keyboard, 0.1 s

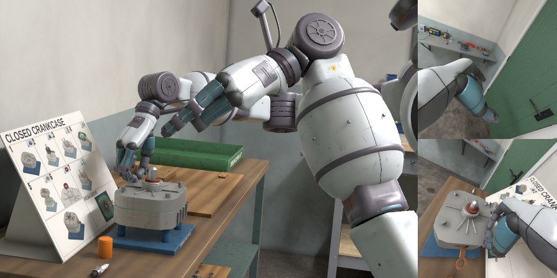R -159 397 1602, 1 100 0, -51 1 -86, 0, tips 24 46 132, 27 71 136, 9 54 90. L -33 148 997, -78 61 14, 14 -4 99, 68, tips 21 2 153, 21 -118 155, 9 -54 93. Base. Camera 1380, 1 17 99, 100 -7 0

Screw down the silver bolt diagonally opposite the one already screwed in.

R> e8 middle 0 0 -2 L> x1
